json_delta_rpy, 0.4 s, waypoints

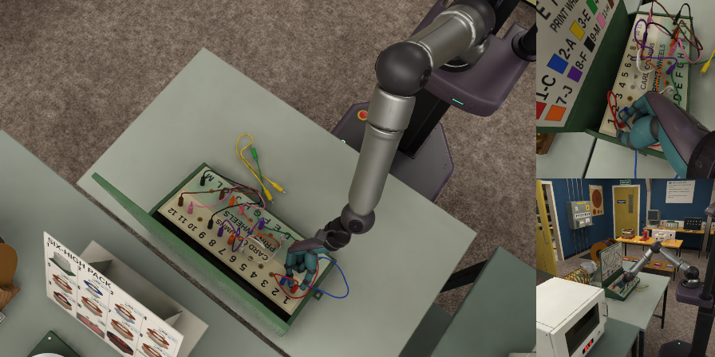R 751 24 948, 76 37 -54, 10 -89 -45, 9, tips 15 30 125, 15 64 125, 7 44 74, -10 41 66, -21 39 60. Base. Camera 913 64 2192, -25 -20 -95, -60 80 -1

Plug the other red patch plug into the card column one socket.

{"arm": {"position": {"x": 1.6, "y": 1.4, "z": 1.3}, "rotation": {"roll": 0.1, "pitch": 0.0, "yaw": 0.1}, "grip": 0.00, "thumb": {"thumb_x": 0.0, "thumb_y": 6.0, "thumb_z": -1.5}, "index": {"index_x": 1.2, "index_y": -6.2, "index_z": -1.1}, "middle": {"middle_x": -0.1, "middle_y": -0.8, "middle_z": -0.6}, "ring": {"ring_x": 0.0, "ring_y": 0.0, "ring_z": -1.7}, "little": {"little_x": 0.0, "little_y": 0.3, "little_z": -1.5}}, "base": {"forward": -0.1, "left": 0.0, "turn_left": 0.0}}
